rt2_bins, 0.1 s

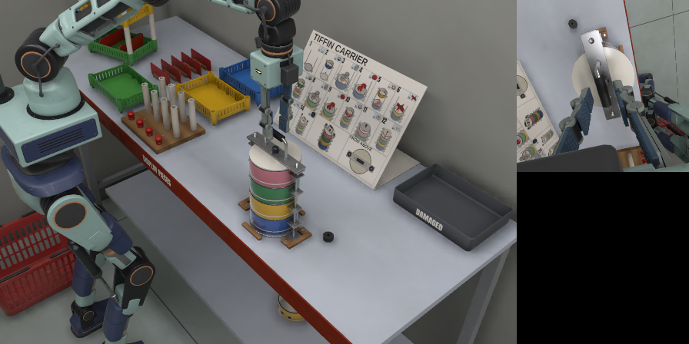R 327 -556 289, 1 0 -100, -100 0 -1, 34. Base. Camera -353 -1364 1011, 48 61 -63, 79 -62 0

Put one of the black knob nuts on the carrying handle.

0 130 135 139 130 128 129 192 128 128 128
